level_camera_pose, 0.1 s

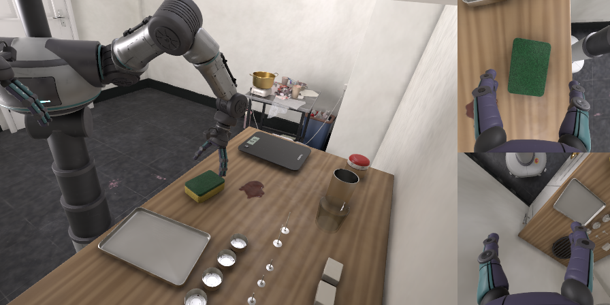R -321 189 352, 0 100 0, 97 0 23, 83, tips 0 -50 96, 8 49 97, -8 49 97. L -22 393 555, -29 91 -31, -76 -2 65, 83, tips 0 50 96, 8 -49 97, -8 -49 97. Camera 467, 4 53 84, 100 -8 0
R420547338500600500597500523083t500500500i500500500m500500500 L494598389471591469424498565083t500500500i500500500m500500500

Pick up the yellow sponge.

L494603386469590468427500569083
